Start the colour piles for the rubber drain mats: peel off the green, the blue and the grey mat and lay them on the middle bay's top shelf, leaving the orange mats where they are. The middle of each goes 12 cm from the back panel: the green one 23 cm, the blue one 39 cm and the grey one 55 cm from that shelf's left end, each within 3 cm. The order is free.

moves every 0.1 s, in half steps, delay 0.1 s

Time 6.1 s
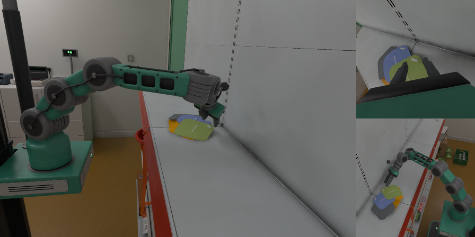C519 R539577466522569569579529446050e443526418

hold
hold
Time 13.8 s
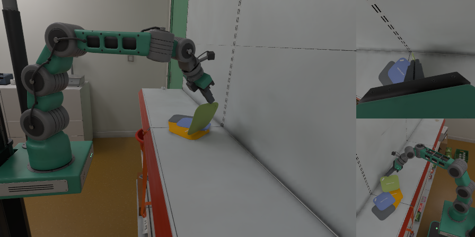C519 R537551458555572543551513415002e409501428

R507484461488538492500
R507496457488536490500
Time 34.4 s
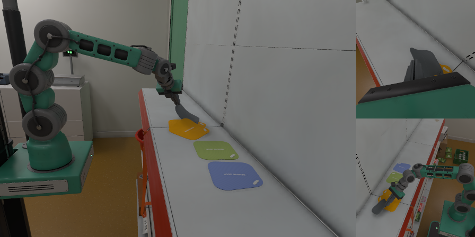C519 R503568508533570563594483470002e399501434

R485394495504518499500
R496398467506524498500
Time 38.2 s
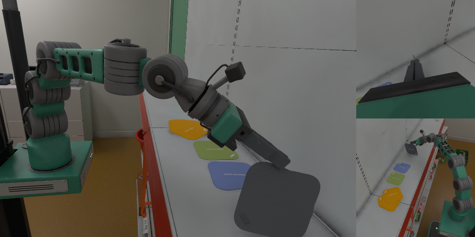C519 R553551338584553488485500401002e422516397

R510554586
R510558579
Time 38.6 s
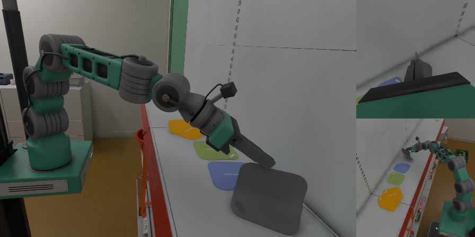C519 R556563354584553487485500401002e419512406

R508578550
R505582541
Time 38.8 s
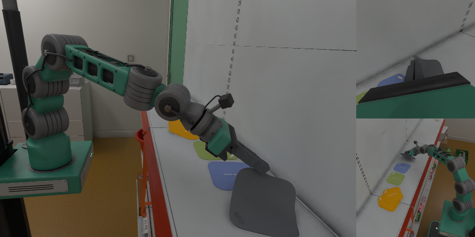C519 R556570360584553487485500401002e419511409

R504582533500500500529
R504574528
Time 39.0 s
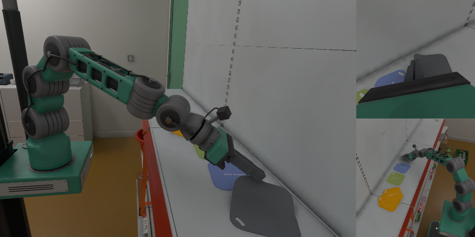C519 R557580364584553487485500401002e421513410

R504562522
R500538513
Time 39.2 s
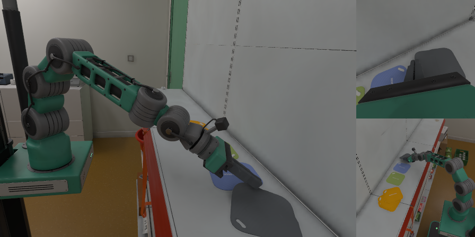C519 R558586367584553487485500401003e423514410

R500516504
hold
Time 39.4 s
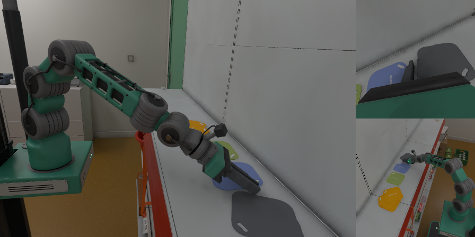C519 R557588367584553487485500401020e423515410

hold
hold
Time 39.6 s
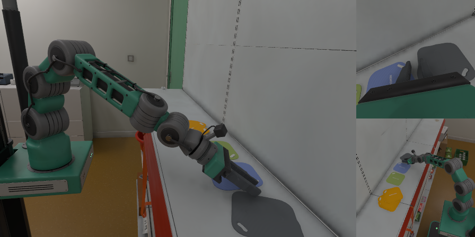C519 R557589367584553487485500401031e423515410

hold
hold
R495480498500500500510
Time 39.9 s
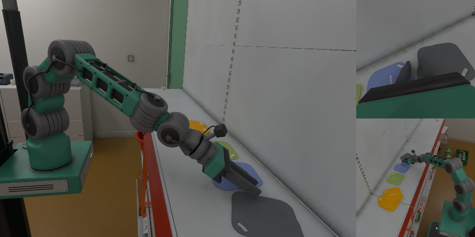C519 R557588367584553487485500401031e423515410

R488458496500500500521
R472436493
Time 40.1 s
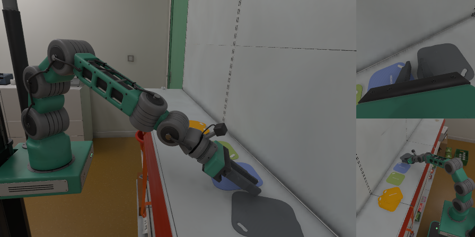C519 R557585367584553487485500401031e421513411

R457428493500500500525
R442428487
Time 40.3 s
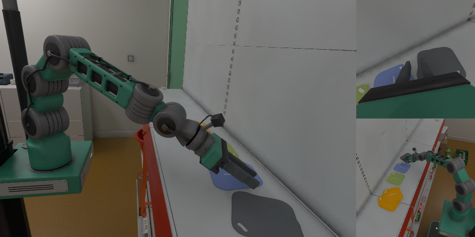C519 R553578366584552487485500401040e417510412

R431434485501500502519
R426440485
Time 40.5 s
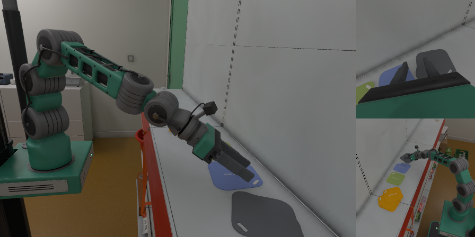C519 R546571365584552487485500401058e411507414

R429444486
R442454487
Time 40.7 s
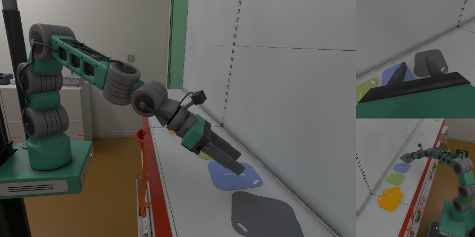C519 R540567364584553487485500401059e408505415

R458466490
R479484495
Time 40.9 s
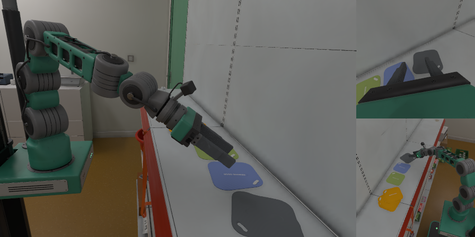C519 R535562363584553487485500401059e403503417

R493494498
R500500500
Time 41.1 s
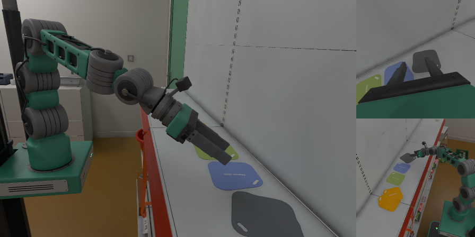C519 R533561362584553487485500401059e401502418

hold
hold
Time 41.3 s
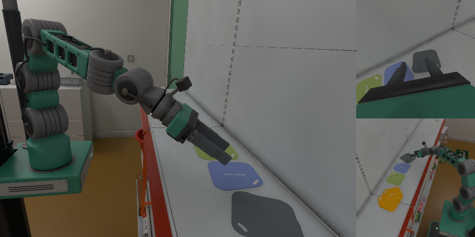C519 R533561362584553487485500401059e401502418

hold
hold
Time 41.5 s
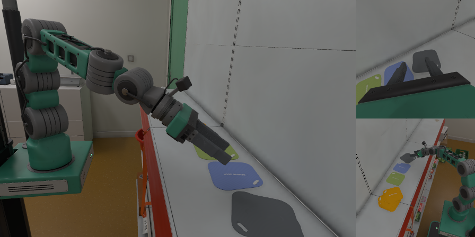C519 R533561362584553487485500401059e401502418

hold
hold
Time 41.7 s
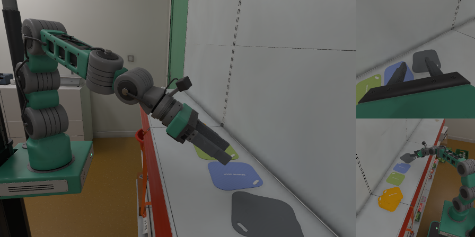C519 R533561362584553487485500401059e401502418

hold
hold
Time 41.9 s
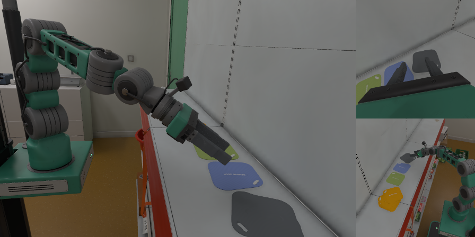C519 R533561362584553487485500401059e401502418

done
